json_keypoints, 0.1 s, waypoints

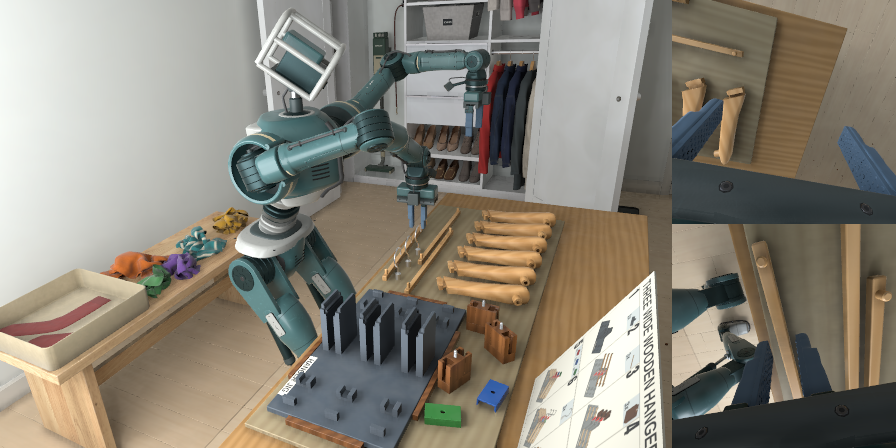R 344 122 48, 0 3 -100, 100 6 1, 24. L 423 421 272, 0 0 -100, 0 100 0, 110. Base. Camera 830 -1236 678, -45 80 -40, 88 47 -6
{"right": {"points": [343.1, 118.4, 167.9, 321.8, 121.0, 47.9, 365.3, 123.7, 48.1]}, "left": {"points": [423.5, 421.0, 391.7, 423.4, 486.0, 271.7, 423.5, 356.0, 271.7]}, "base": [0.0, 0.0, 0.000]}

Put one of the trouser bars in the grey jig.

{"right": {"points": [342.6, 116.9, 149.0, 321.3, 118.3, 28.9, 364.8, 120.9, 29.1]}, "left": {"points": [423.6, 420.5, 391.8, 423.5, 485.5, 271.8, 423.6, 355.5, 271.8]}, "base": [0.4, 0.4, 0.000]}
